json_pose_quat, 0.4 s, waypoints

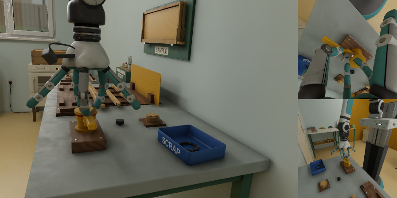R 484 55 105, 0 0 -100, 35 94 0, 42, tips 0 -29 147, 112 -36 130, 17 24 146, -17 24 146, -113 -37 129. Base. Camera 371 -467 257, 45 86 -24, 89 -45 6
{"arm": {"position": [0.484, 0.055, 0.105], "rotation": [0.000, -0.176, -0.984, 0.000], "gripper": 0.042, "thumb": [0.000, -0.029, 0.147], "index": [0.112, -0.036, 0.130], "middle": [0.017, 0.024, 0.146], "ring": [-0.017, 0.024, 0.146], "little": [-0.113, -0.037, 0.129]}, "base": [0.000, 0.000, 0.000]}

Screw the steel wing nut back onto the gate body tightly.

{"arm": {"position": [0.483, 0.056, 0.104], "rotation": [0.000, -0.193, -0.981, 0.001], "gripper": 0.035, "thumb": [0.000, -0.024, 0.147], "index": [0.113, -0.037, 0.129], "middle": [0.014, 0.020, 0.146], "ring": [-0.014, 0.020, 0.146], "little": [-0.112, -0.037, 0.129]}}
